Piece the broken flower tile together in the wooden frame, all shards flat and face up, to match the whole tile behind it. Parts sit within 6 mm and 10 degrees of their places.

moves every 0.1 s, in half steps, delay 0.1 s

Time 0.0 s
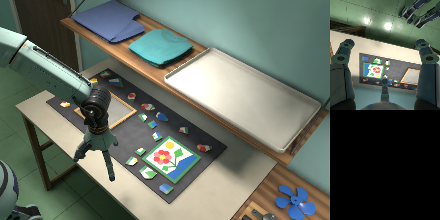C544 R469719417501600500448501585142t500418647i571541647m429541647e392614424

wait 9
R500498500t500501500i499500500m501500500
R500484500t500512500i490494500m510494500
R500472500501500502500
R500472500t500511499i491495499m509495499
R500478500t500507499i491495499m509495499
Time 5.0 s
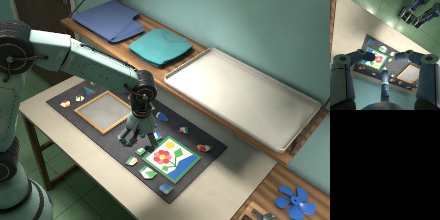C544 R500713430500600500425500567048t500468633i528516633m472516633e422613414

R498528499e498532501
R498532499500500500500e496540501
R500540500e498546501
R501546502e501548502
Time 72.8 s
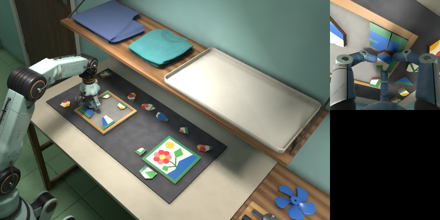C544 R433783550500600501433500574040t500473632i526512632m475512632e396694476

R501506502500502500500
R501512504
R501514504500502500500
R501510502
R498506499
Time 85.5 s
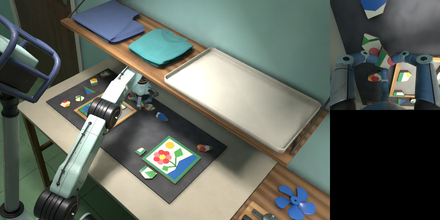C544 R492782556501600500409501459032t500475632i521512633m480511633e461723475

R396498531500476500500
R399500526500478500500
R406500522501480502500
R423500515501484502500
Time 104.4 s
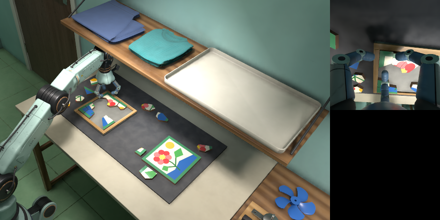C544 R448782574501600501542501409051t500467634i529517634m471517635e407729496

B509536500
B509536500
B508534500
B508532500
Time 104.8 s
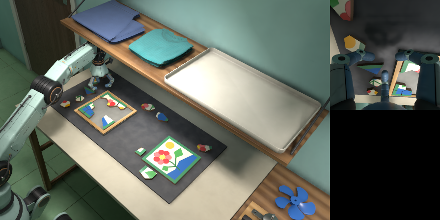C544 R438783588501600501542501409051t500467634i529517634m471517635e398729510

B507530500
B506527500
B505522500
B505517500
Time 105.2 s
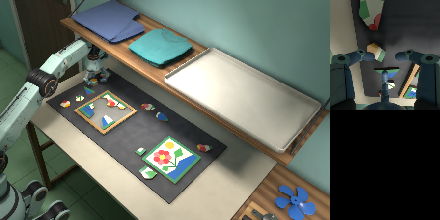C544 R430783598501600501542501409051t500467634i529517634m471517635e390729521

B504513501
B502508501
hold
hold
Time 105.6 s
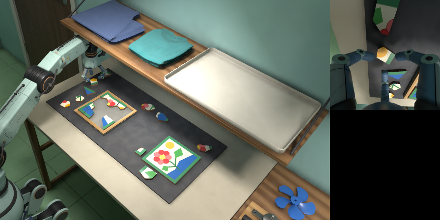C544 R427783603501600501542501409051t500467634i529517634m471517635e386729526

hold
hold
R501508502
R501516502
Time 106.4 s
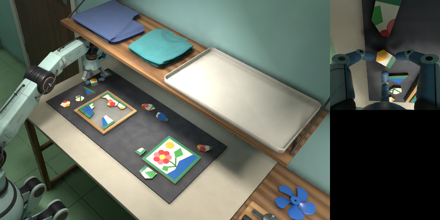C544 R427787603501600501542501409051t500467634i529517634m471517635e386729526

R500514500
R500510500
hold
hold
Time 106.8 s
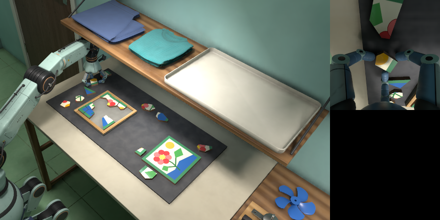C544 R428790603501600501542501409051t500467634i529517634m471517635e387729526

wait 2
Rt500505498i496498498m504498498
hold
Rt500504499m504498498
Ri495497499
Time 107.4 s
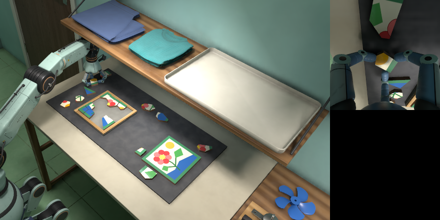C544 R428790603501600501542501409044t500471632i526515633m474515633e387729526

Rm505497499
Rt500498501i496497500
Rt500498500i498499498m503498498
Rt500502498i494497496m507497496
Rt500503498
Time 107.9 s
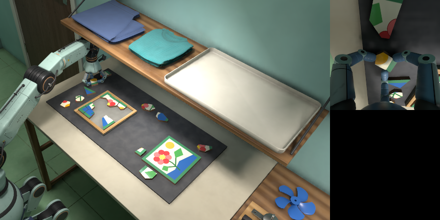C544 R428790603501600501542501409042t500470633i524513633m475513633e387729526

Rt500502499i494498497m506498497
R500498500t500502500i493497497m507497497
R500496500t500503499i492497496m508497496
R500492500t500504498i491496495m509496495
R500486500t500505498i489496495m510496495
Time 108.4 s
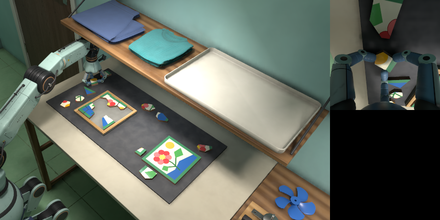C544 R428790603501600501542501409041t500470633i525513632m475512632e387729526

R499482498t500506497i488495494m512496494
R501478496t500506498
R501482489
R503492481501498502500
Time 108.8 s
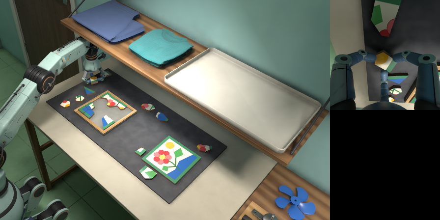C544 R428786603501600501542501409040t500471633i524513632m475512632e386728525

R502496464
R505494445500496500500t500504498i490495495m510498496
R504490424500494500500t500503498i491496495m509499496
R505486407500494500500t500504498i490495495m510498496
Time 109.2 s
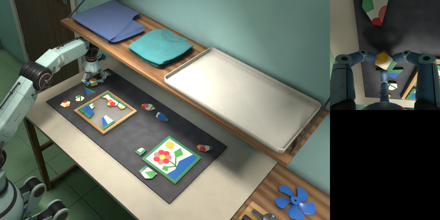C544 R428785595500600501544501410040t500471633i524513632m475512632e386718519

R507486396500494500500t500505498i489495494m512498495
R504492389498492501500i488494494
R508498388498490501500
R515502388498488501500
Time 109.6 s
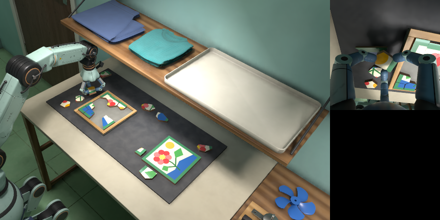C544 R429782573500600502549501413040t500471633i525513632m475512632e382700502

R531500394498488501500
R551500405498486501500
R573500428498486501500
R593502454498486501500
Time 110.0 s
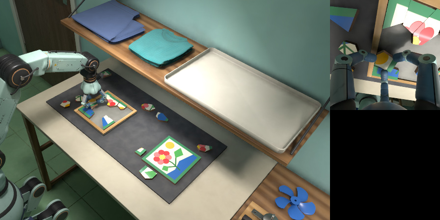C544 R436783551500600502557501418040t500471633i525513633m476512632e380691490

R605502473500486500500t500504498i489495494m510499495
R604500486499490498500t500503499i490496495m509500496
R595500490499492498500t500502499i491496495m509500497
R578502495499492498500t500503498i489496494m510500496
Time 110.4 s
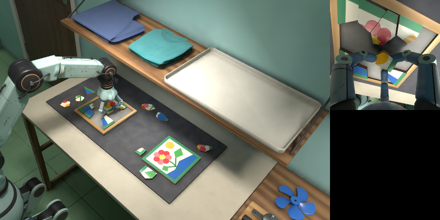C544 R458783543500600501565501424040t500471633i525513633m476512632e391698492

R557500497t500502499i490496495m509500497
R534500497499498498500
R516500498
R506500500
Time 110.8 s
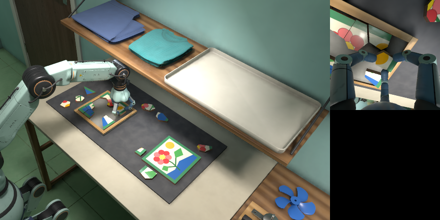C544 R471783542500600501568501426040t500471632i525513633m476513632e399706494

R502500499500500500500
R500500500
hold
hold
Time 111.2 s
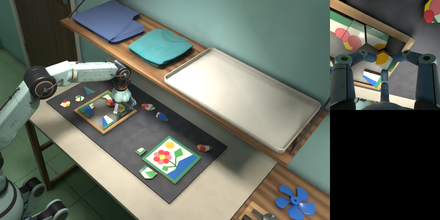C544 R471783542500600501568501426040t500471633i525513633m476513632e400706494

R500502500500502500500
R499506498500504500500
R499510498500504500500
R500512500
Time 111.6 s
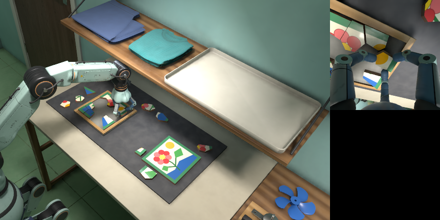C544 R471784541500600501566501425040t500471633i525513633m476513632e400706494

R500514500i489497494
R500514500
R502508501
R502504501
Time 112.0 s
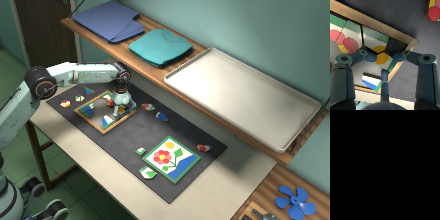C544 R471787541500600501566501425040t500471633i525513632m476513633e400707494

R504502501
R505500503
hold
hold
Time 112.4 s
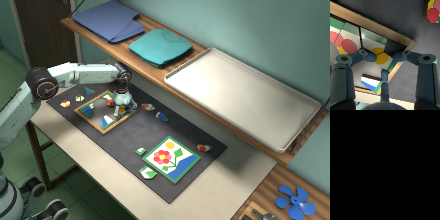C544 R472787542500600501566501425040t500471632i525513632m476513633e401708495

Rt500501500
hold
hold
R500498500i494498497m505500498
R500496500t500500499i499500500m501500500
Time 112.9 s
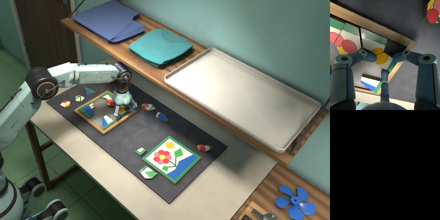C544 R472787542500600501566501425040t500471633i525513632m476513633e401708495

R500492500t500498500i502501500m498501500
R500486500t500496500i504502501m496502500
R501482498
R504482493i502502500m497502500
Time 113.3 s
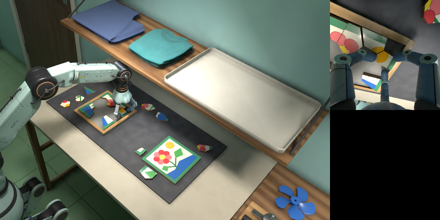C544 R472785542500600501566501425045t500469633i527514633m474514633e401707494

R509488487500504500500
R513496480500510500500i500501500m500501500
R523502464500518500500
R535502447500524500500
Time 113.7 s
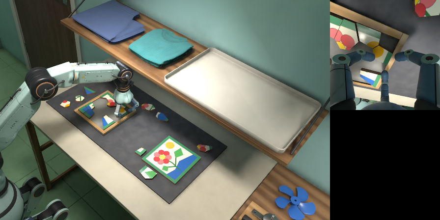C544 R475782538500600501562501422049t500467633i528515633m472516633e401707493

R547500429500530500500
R553502421500536500500
R556510416500538500500
R558518411498538501500
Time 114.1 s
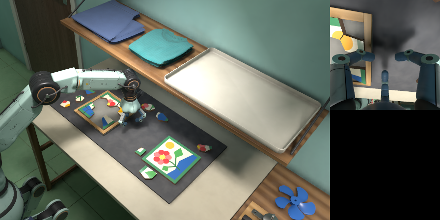C544 R485783523500600501541501409049t500467633i528516633m472516633e405707488

R558514411498538501500
R560508409499540498500
R562502408499540498500
R562500408500538500500
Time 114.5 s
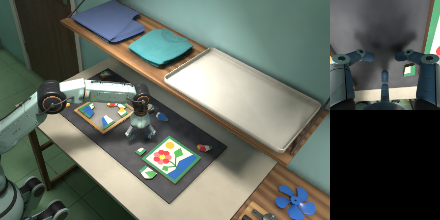C544 R498785503501600501513501401049t500467633i528516633m472516633e413712481

R558502416500536500500
R553502421498536501500
R547500431498530501500
R536500444499524498500
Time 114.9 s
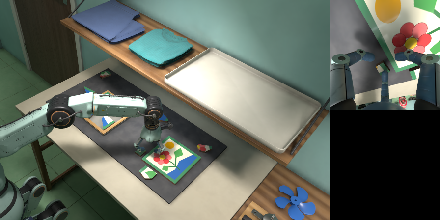C544 R510785484500600501485501401049t500467633i528516633m472516633e423721472

R525500462499516498500
R513500480500508500500
R506502492
hold
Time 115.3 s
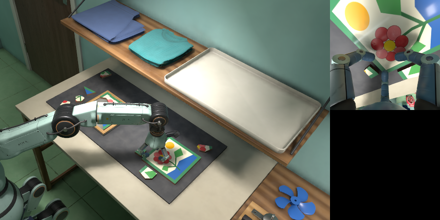C544 R515786477500600501475501403049t500467633i528516633m472516633e428729467

hold
hold
B503498500
B511493500
B522486500
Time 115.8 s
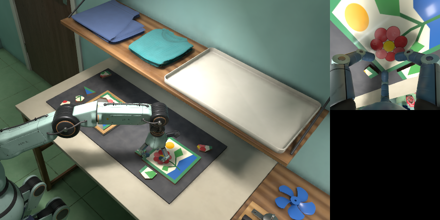C544 R515785477501600501475501403049t500467633i528516633m472516633e429729467

B533480500
B542475500
R502502501 B548471500
B552468500
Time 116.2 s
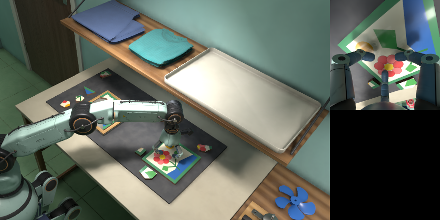C544 R532785483501600501475501403049t500467633i528516633m472516633e443729472

B553467500
B550469500
B545473500
B538477499
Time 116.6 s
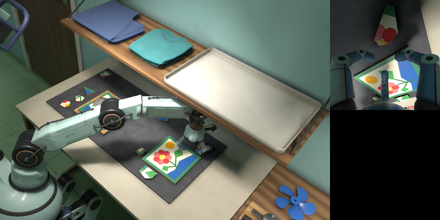C544 R558786491500600501475501403049t500467633i528516633m472516633e469729480

B530482499
B518489500
B507496501
hold
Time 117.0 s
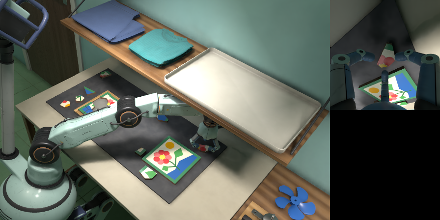C544 R571786495500600501475501403049t500467633i528516633m472516633e484729484

hold
hold
hold
hold
R498504494
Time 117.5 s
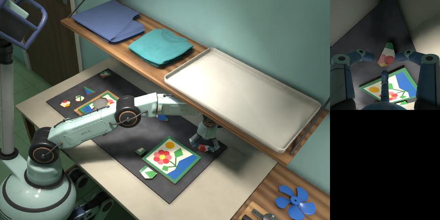C544 R570786495500600501475501403049t500467633i528516633m472516633e484729485

R497510490500502500500
R498512492
R499514496
R499512498
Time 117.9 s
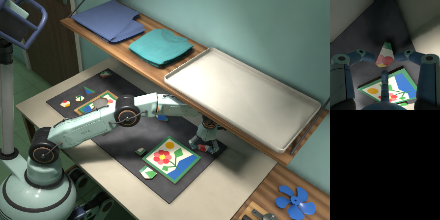C544 R570787493500600501475501403049t500467633i528516633m472516633e483728484

R500512500
R500508500
R500506500
hold
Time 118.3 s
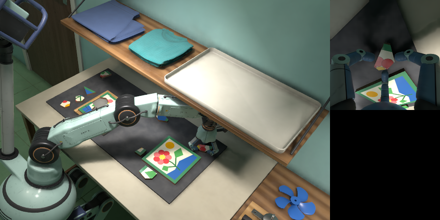C544 R570790493500600501475501403049t500467633i528516633m472516633e483727484

hold
hold
Rt500505500i495498500m504498500
hold
Rm505497500
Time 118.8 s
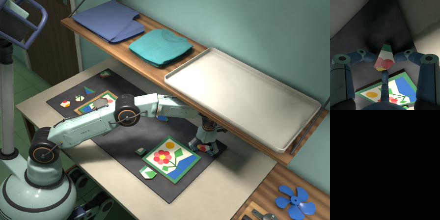C544 R570790493500600501475501403045t500470633i526515633m473515633e483727484

Rt500503500i495497500m505497500
Rt500507500i499500500m501500500
Rt500506500
Rt500503498i495497497m505497497
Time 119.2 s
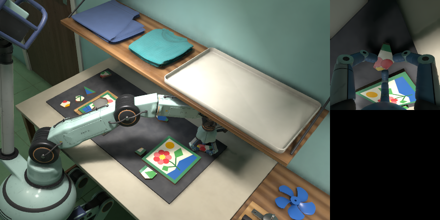C544 R570790493500600501475501403038t500474633i524514634m476514633e483727484

Rt500504496i490493494m510493494
Rt500507495i487491492m513491492
Rm512493493
Ri488493494
R500496500
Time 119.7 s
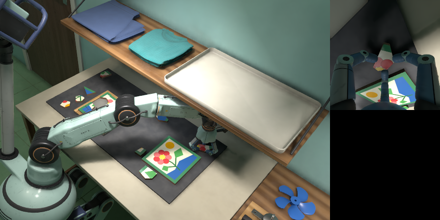C544 R570790493500600501475501403037t500474633i523513633m477513632e483727484

R501490502
R500486500
R500482500
R500478500
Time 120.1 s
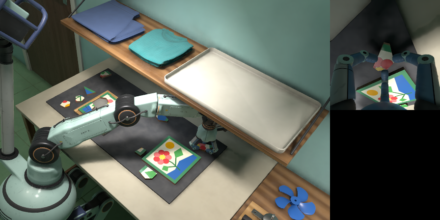C544 R570788493500600501475501403037t500474633i523513633m477513632e483727484

R500482500
hold
hold
hold
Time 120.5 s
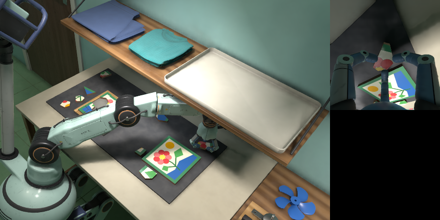C544 R570785493500600501475501403037t500474633i523513633m477513632e483728484

hold
B496502500
B487507500
R498498499499500498500 B475513500
B463520500
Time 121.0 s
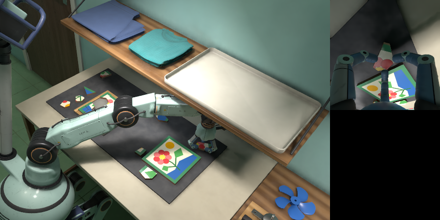C544 R567786492500600501475501403037t500474633i523513633m477513632e481728483

Ri489493493m512495494 B454525500
B448528500
B448528501
B451526501
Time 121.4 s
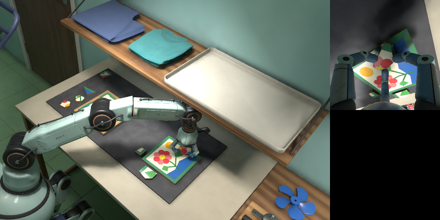C544 R544785483501600501475501403037t500474633i522514633m477513632e461727476

B457523500
B466518500
B478511500
R505504503 B491505500
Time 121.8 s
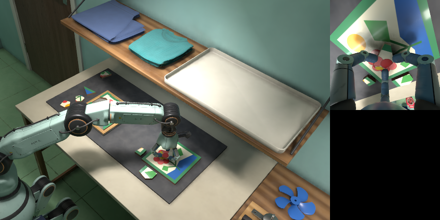C544 R526785477501600501475501403037t500474633i522514633m477513632e440727468

hold
hold
hold
hold
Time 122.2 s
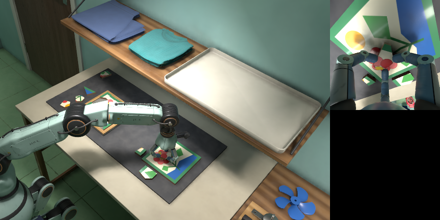C544 R525785477501600501475501403037t500474633i522514633m477513632e438727467

hold
hold
R492500508500494500500
R483500519500484500500
R471498531500474500500
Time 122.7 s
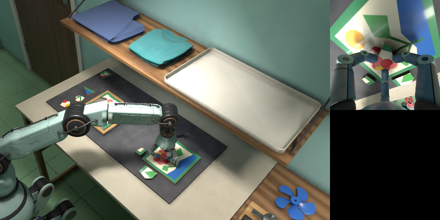C544 R525785477501600501476501403037t500474633i522514633m477513632e437726468

R461498540500466500500
R452500551500458500500
R445500557500452500500t500509495i489492493m511494495
R441498564500448500500
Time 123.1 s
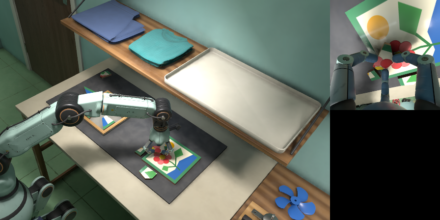C544 R517785485501600501501501400036t500474633i522514633m478514632e430716473

R438498567500446500500
R438498567500444500500
R437498565500444500500
R437500565500446500500
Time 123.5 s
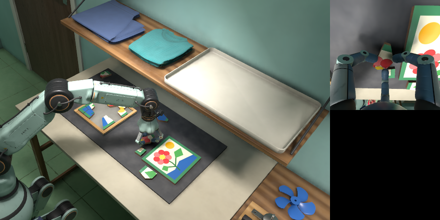C544 R504785500501600501540500409036t500474633i522514633m478513633e420707479

R437498565501446502500
R438490567501444502500
R440482567500446500500
R439486565500446500500
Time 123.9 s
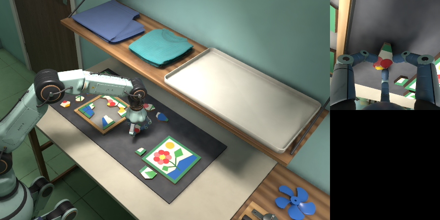C544 R490784514501600500574500433036t500474633i522514633m478514633e411700484

R439494565501446502500
R438498567501446502500
R438498567500444500500
R439498565500446500500
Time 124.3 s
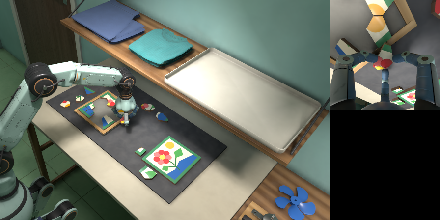C544 R476783529501600500595499469036t500474633i522514633m478514633e403697487

R439500565501446502500
R439500565501446502500
R440500567501444502500
R441500564501448502500
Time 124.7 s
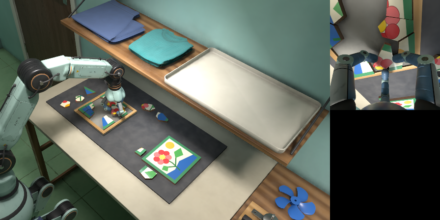C544 R463782543501600500599499510036t500474633i522514633m478514633e397695491

R446500559500452500500
R452500551502458499500i490491493
R463500539502468501500
R476500525501478502500
